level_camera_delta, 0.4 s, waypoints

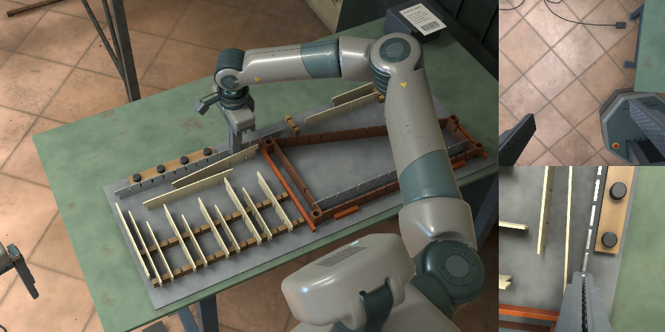R -36 1221 1009, 0 100 0, -44 0 90, 2. L -428 1019 484, 0 100 0, 79 0 62, 128. Base. Camera 1257, 0 79 62, 100 0 0

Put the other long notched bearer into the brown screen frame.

R508445500501500499498 L500500500500500500500 B500500500
